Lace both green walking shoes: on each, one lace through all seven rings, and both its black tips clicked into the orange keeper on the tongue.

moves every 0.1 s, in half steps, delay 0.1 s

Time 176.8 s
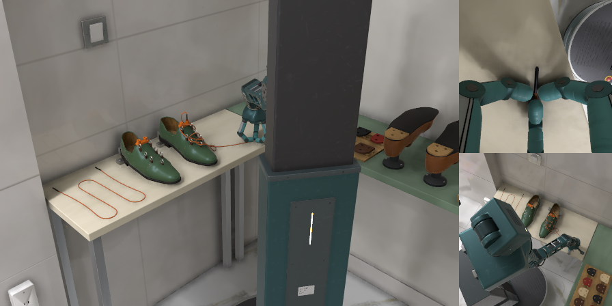C529 R521733686500600500483500401008t500488637i510506637m490506635e534650610

Rt500505500i496497500m503498501
Rt500505500i496497500
Rt500505500i495497500m499501502
Rt500502498i497498498m501499500
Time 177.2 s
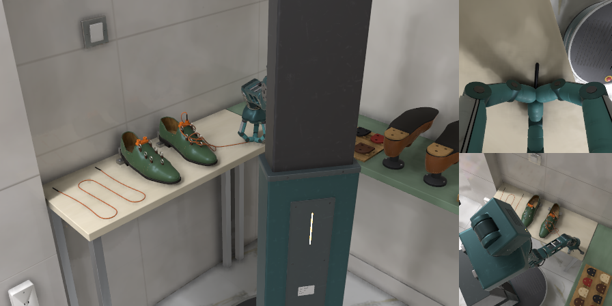C529 R521733686500600501483501401000t500493638i507504637m492504636e534650610

Rt500505496i493496495m505497497
Rt500508494i490494492m508495494
R502506496t500509494i489494492m509495494
R502496496
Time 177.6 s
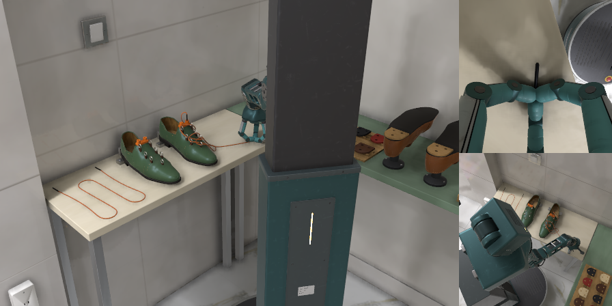C529 R521733686500600501483501401000t500493637i507504637m493504636e534650610

R502484496
R502472499
R500466500t500507495i492495494m506497495
R500476500t500505496i494497495m504498497
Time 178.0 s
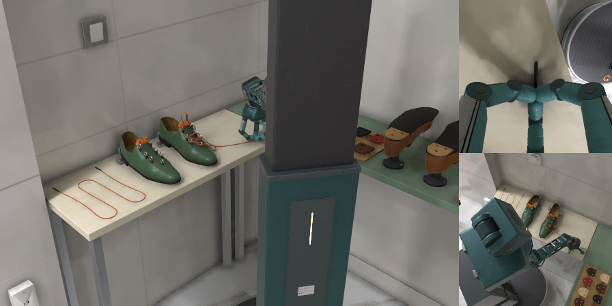C529 R521730686500600500483500401000t500493638i507504638m493504636e535651608

hold
hold
hold
hold
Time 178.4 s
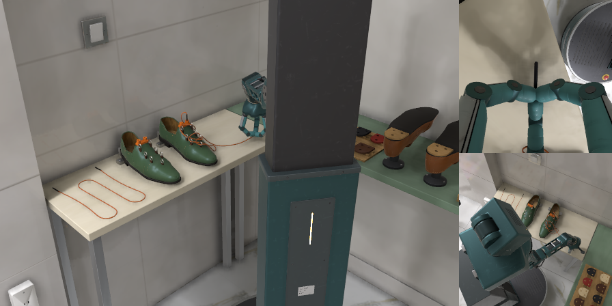C529 R521727686500600500483500401000t500493638i507504638m493504636e535651607

hold
Ri493496495
hold
R496494498501504502500t500506496m505497496
R489484498502514506500
R476474492503532512500
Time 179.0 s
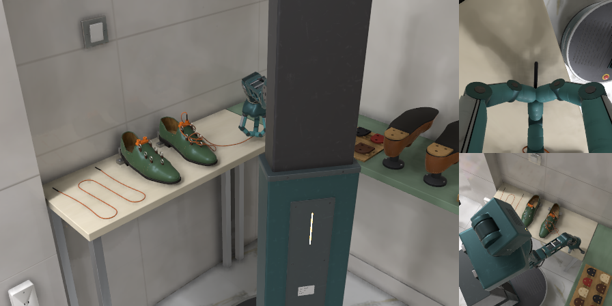C529 R521727686500600500482500402000t500493638i507504638m493504636e535651607

R461470484506552520500
R451470479509568525500i492496494
R446470480511574528500
R442472480512576530500t500507495
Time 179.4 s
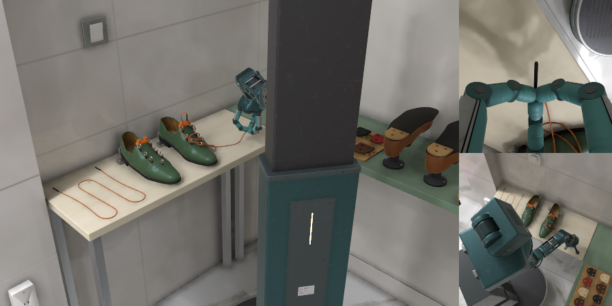C529 R513721683488599507452500412000t500493638i507504638m493504636e535652603

R440472481513578535500i492495493m506496495
R439474480512578537500
R438474481513578542500i491495493
R438472481512578545500t500508494i490494492m508496494
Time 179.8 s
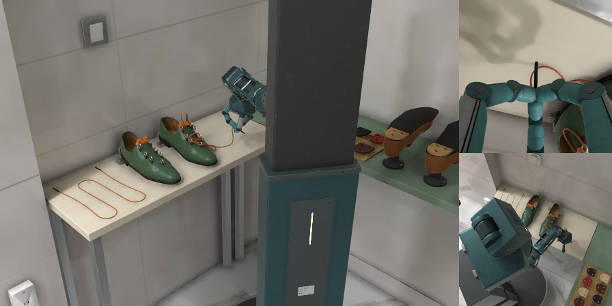C529 R501715679474593526414490449000t500493638i507504638m493504636e535652599

R438474481510576546500m508495493
R438474481510574548500
R437474484509570551500i491495493m507496495
R437474484511568555500i490494492m508495494
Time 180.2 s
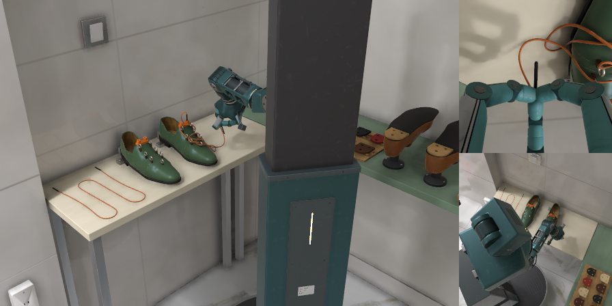C529 R488709676467580550407463497000t500493638i507504638m493504636e534652597

R438476485510566556500i491495493m507496495
R438478485509564558500i490494492m508495494
R435478487507562559500m507496494
R440486491508552552500t500507495i491495493m506496495
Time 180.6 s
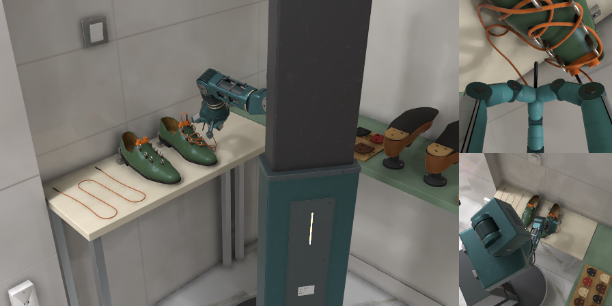C529 R475704673468563571435431532000t500493638i507504638m493504636e533652596

R454496499505538537500t500506496i492496495m505497496
R473502503502520522500i493496495
R488500503499508510500t500505496i494497495m504498497
hold
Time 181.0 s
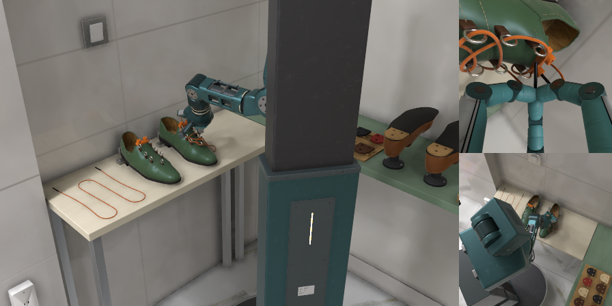C529 R466702673474551582468416543000t500493638i507504638m493504636e530652597

hold
hold
Ri493496495
Rt500506496
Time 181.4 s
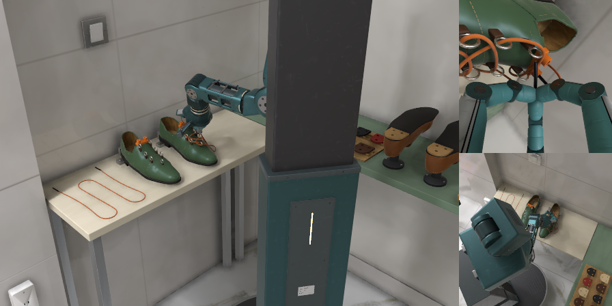C529 R465702673474551582469415544000t500493638i507504638m493504636e530652597

Rm505497496
R500502500
R496506498499498503500
R491510494499498506500
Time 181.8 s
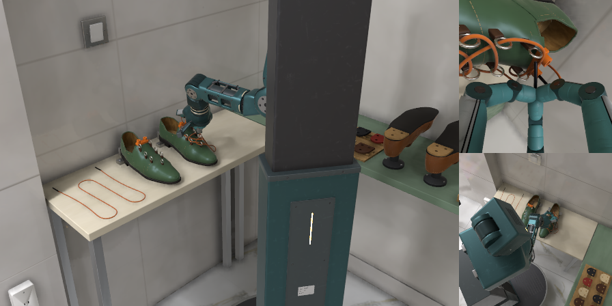C529 R465702673474552582469415544000t500493638i507504638m493504636e530652597

R486512490
R484514489i492495494
R482514488500498500500
R486512490t500507495m506497495
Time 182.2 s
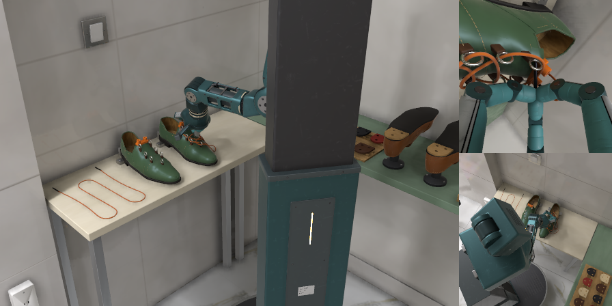C529 R463704671472551581471415544000t500493638i507504638m493504636e529652597

R491506494
hold
hold
hold
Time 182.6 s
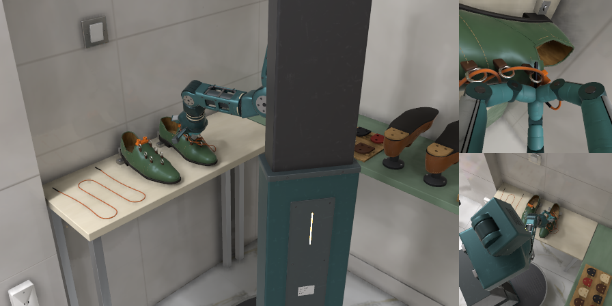C529 R461706670472551581470415543000t500493638i507504638m493504636e528652597

R501498502t500506496i493496494m505497496
Rt500500497i498499496m500500498
Rt500494498i504502498m496503499
R502498499t500493499i506503499m494503500
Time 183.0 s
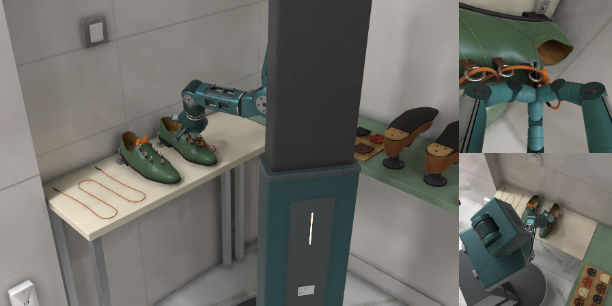C529 R461706670471551581470415544000t500492637i507504637m493504635e528652597

R505492490t500494500
R509486480
R511484476m499501501
R511484476
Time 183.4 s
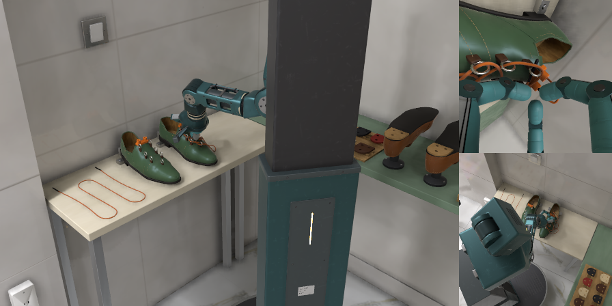C529 R462704667471551581470415544013t500485636i513507636m488507636e530652596

R507490486
hold
R500500500
hold
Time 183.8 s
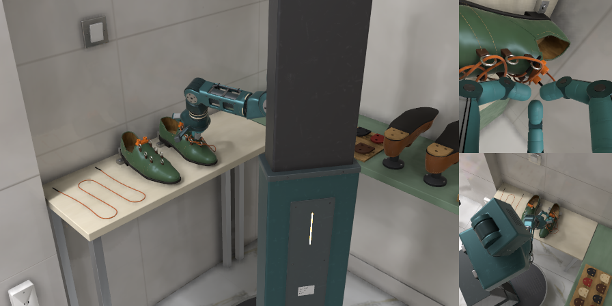C529 R463702665471551581470415544013t500485636i513507636m487507637e532652594

R497500499498502501500t500499500i501501500m499501500
R493500497492516510500
R487502494484532523500
R477510494471554540500
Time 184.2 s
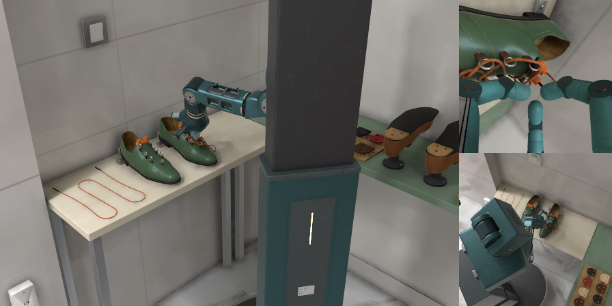C529 R463702664475553581478415548015t500484636i514508636m486508637e532652595

R469516496461574554500
R467516497456584562500
R469514496458586560500
R473516499462580556500
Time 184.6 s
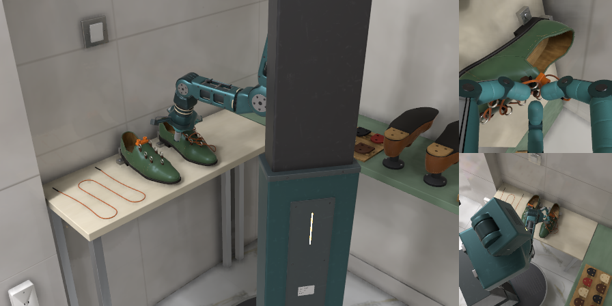C529 R457705663493568573538434565016t500484636i514508636m486508637e525651599

R481520503467568545500
R493522512480540527500
R504518517492514513500
R508510512
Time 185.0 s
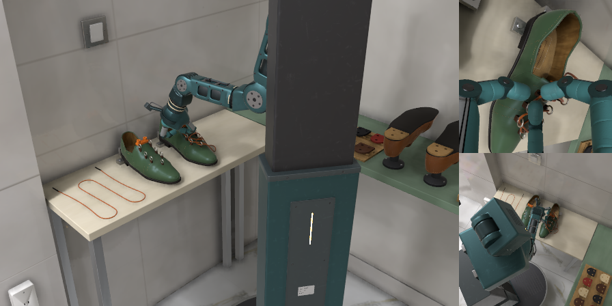C529 R454710664500580560576461552016t500484636i514508636m486508637e522650602

R505504504t500503501i498499500m503498500
Rt500505500i496498500m505497500
Rt500505500
Rt500505500i495497500m505497500
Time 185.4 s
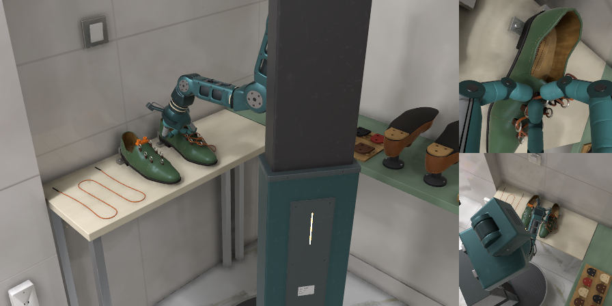C529 R454710665499580560576462553010t500488636i513508637m489506637e523650602

Rt500504500i499500499m505497500
Rt500504500m505497500
R502502499t500505500m505497500
R492502495495498503500t500505499m505497499
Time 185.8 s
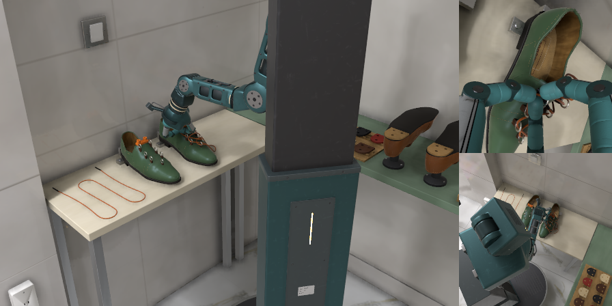C529 R454710665499580560576461553004t500492637i513508637m493504638e523650602

R485502491489494509500t500507498m506496498
R478500488487490513500t500506497m504498497
R477500486489490512500t500507495i495497497m508495493
R485498491493494507500t500511490i489494492m514492487
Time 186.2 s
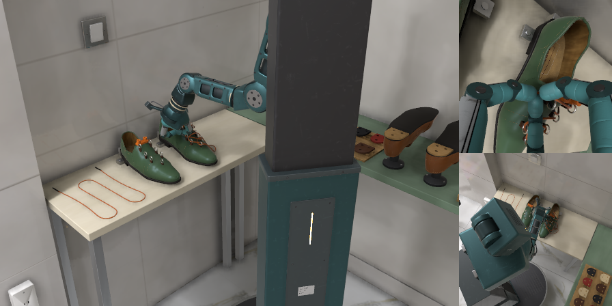C529 R451711663491584554575470559003t500492639i512507636m494504640e522650603

R493498497t500516487i485491488m519489481
Rt500515487i486492488m520489481
Ri487492489
hold
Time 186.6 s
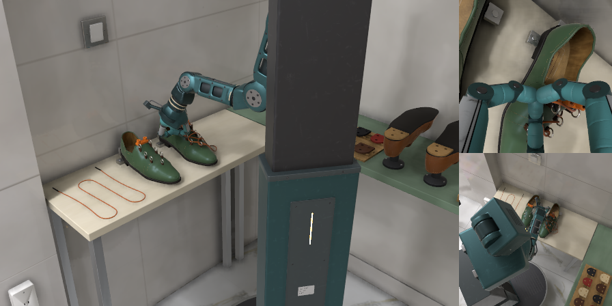C529 R450711662489585552575473560000t500495638i509505634m494503638e522650604

R502498499t500513489i487493490m519489483
R508492497502504496500t500505493i493496495m510494490
R521484496505508492500t500495498i501500500m498501497
R544476498506514487500t500490500i505503502m492504499
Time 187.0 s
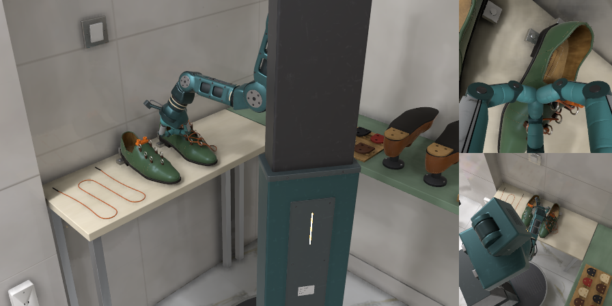C529 R451710662491584553575471559000t500494637i509505634m494504637e522650603

R555476500506518484500t500491500i506503502m492505499
R547486503506516487500t500495500m494504501
R529496505505510490500i502501501
hold
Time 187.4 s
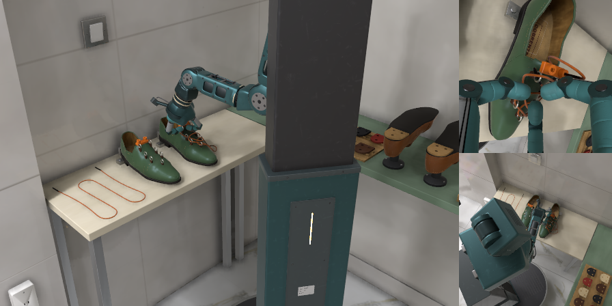C529 R460706662504582557578462550015t500484637i514508636m486508636e526651600

hold
hold
hold
R493502500510512508500
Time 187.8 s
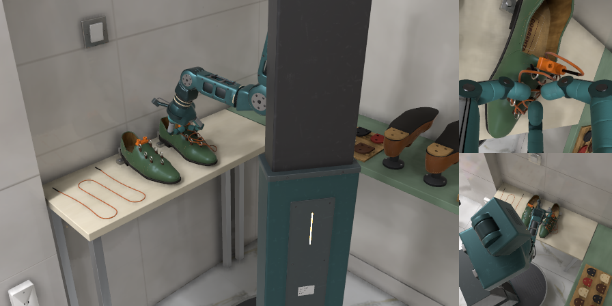C529 R461706662506582557578460548016t500484636i514508637m486508637e526651600

R485502503520524516500
R476506504533534526500
R467504505542538535500
R467504500541532538500
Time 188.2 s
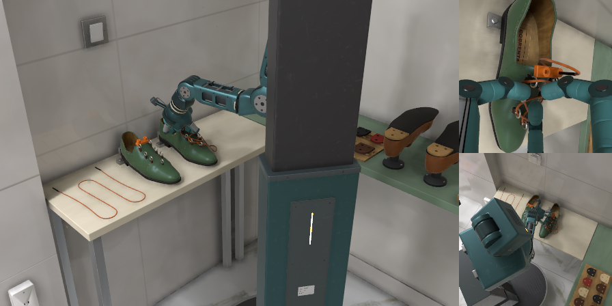C529 R458707663508572569590465527016t500484636i514508637m486508637e527651598

R471504500534522535500
R483510506526514529500
R492514513517510522500
R504514517509506513500
